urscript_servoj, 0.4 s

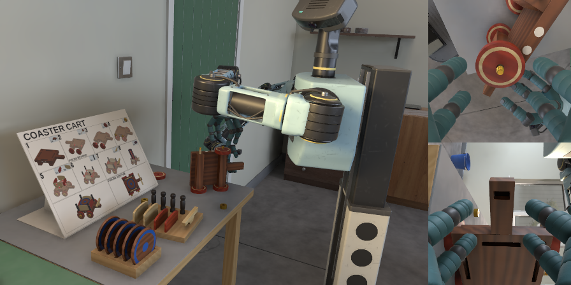R joints 71 59 -119 76 -7 94 43, 326 -220 75, -48 88 -4, -3 3 100, 45, tips 19 -31 131, 19 31 131, -19 31 131, -19 -31 131. L joints 94 -9 -86 85 -86 93 62, 344 -141 189, 0 0 -100, 85 -53 0, 58, tips 19 37 130, 19 -37 131, -19 -37 131, -19 37 131. Torso joints 679. Base. Camera 157 1051 533, 17 -94 -28, -98 -20 5
servoj([1.2458, 1.0261, -2.0780, 1.3313, -0.1270, 1.6462, 0.7488]) # right
rq_move(152) # right
set_thumb([0.019, -0.031, 0.131]) # right
set_index([0.019, 0.031, 0.131]) # right
set_middle([-0.019, 0.031, 0.131]) # right
set_ring([-0.019, -0.031, 0.131]) # right
servoj([1.6485, -0.1522, -1.5043, 1.4848, -1.4990, 1.6274, 1.0864]) # left
rq_move(123) # left
set_thumb([0.019, 0.037, 0.130]) # left
set_index([0.019, -0.037, 0.131]) # left
set_middle([-0.019, -0.037, 0.131]) # left
set_ring([-0.019, 0.037, 0.131]) # left
set_torso([0.679])
set_base([0.000, 0.000, 0.0000])

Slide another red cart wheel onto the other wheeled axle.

servoj([1.3998, 0.9187, -2.0682, 1.2205, -0.3056, 1.6197, 0.8693]) # right
rq_move(151) # right
set_index([0.019, 0.032, 0.131]) # right
set_ring([-0.019, -0.031, 0.130]) # right
servoj([1.6864, 0.0963, -1.4459, 1.6430, -1.4462, 1.6922, 1.1146]) # left
set_middle([-0.019, -0.038, 0.131]) # left
set_ring([-0.019, 0.038, 0.131]) # left
set_base([0.000, 0.000, -0.0003])
